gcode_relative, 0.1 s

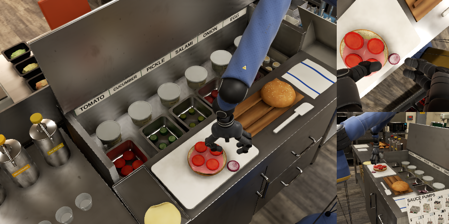R 610 175 212, -12 -7 -99, -88 -46 14, 52, tips 0 -38 162, 15 37 163, -15 36 163. Base. Camera 338 897 1369, 39 -51 -77, -84 -53 -7

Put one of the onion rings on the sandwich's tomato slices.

G91 G1 X-1.3 Y0.2 Z-2.4 A0.2 B-0.4 C3.8 S53.1
